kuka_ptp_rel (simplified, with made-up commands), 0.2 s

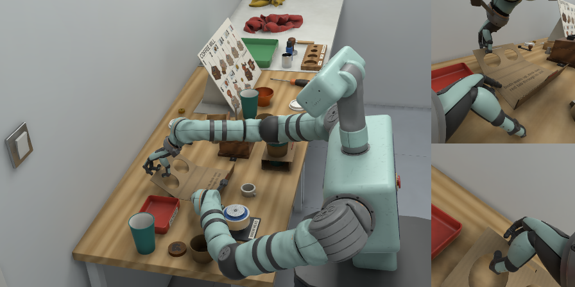R joints 57 42 -28 62 68 -68 46, 689 -292 48, 2 21 -98, 99 -11 0, 19, tips 14 17 91, 14 61 91, 5 36 62. L joints 64 4 -60 65 58 -42 73, 494 -223 10, -27 -61 -74, -93 36 4, 61, tips 13 10 103, 14 -90 104, 5 -37 62. Torso joints 218. Base. Camera 72 1201 1182, 22 -81 -54, -97 -22 -6

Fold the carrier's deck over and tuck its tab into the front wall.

R: PTP_REL {A1 -0.85, A2 0.46, A3 0.09, A4 1.42, A5 -0.11, A6 -0.22, A7 0.71}
R: GRIP(12.4)
R: SET_thumb({thumb_x -0.1, thumb_y 5.3, thumb_z 0.7})
R: SET_index({index_x 0.0, index_y -4.2, index_z 0.9})
L: GRIP(60.0)
L: SET_index({index_x -0.5, index_y 0.9, index_z -0.1})
